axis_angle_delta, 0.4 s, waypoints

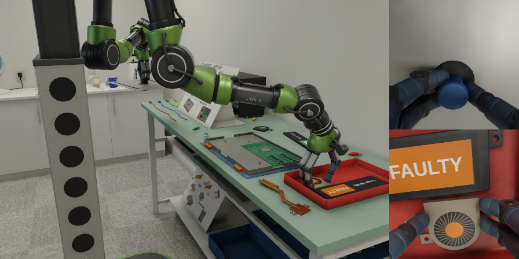R 509 -387 26, -1 0 -100, -100 2 1, 49, tips 0 -34 146, 12 33 147, -12 33 147. L 235 467 213, 0 0 -100, -8 100 0, 12, tips 0 16 144, 12 -14 146, -12 -12 145. Base. Camera -120 -993 423, 37 88 -30, 92 -39 -1

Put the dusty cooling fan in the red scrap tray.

right position: 0.1 0.0 1.0; gripper: 5.0; thumb: 0.0 -0.1 -0.1; index: 0.0 0.1 0.0; middle: 0.0 0.1 0.0
left position: 0.0 0.0 0.1; gripper: 0.0; thumb: 0.0 -1.3 -0.5; index: 0.0 1.3 -0.5; middle: 0.0 1.3 -0.6
base: 0.0 0.0 0.0
